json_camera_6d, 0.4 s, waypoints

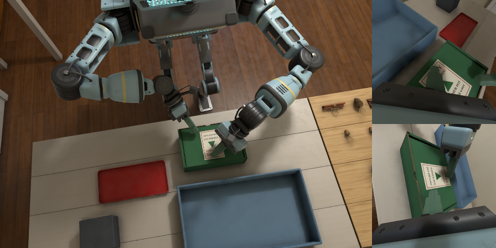R 33 20 1062, 56 76 32, 6 35 -93, 0. L 106 110 1035, -55 66 52, -60 -74 31, 0. Base. Camera 1104, -4 -36 -93
{"right": {"position": [0.033, 0.020, 1.062], "rotation": [0.825, -0.545, -0.147, 0.064, 0.349, -0.935], "gripper": 0.000}, "left": {"position": [0.106, 0.110, 1.035], "rotation": [-0.590, 0.141, -0.795, -0.596, -0.741, 0.311], "gripper": 0.000}, "base": [0.000, 0.000, 0.000]}

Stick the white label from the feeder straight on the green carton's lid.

{"right": {"position": [0.016, 0.037, 1.072], "rotation": [0.764, -0.612, -0.201, 0.080, 0.400, -0.913], "gripper": 0.000}, "left": {"position": [0.107, 0.111, 1.038], "rotation": [-0.592, 0.146, -0.792, -0.596, -0.741, 0.309], "gripper": 0.000}, "base": [0.000, 0.000, 0.000]}
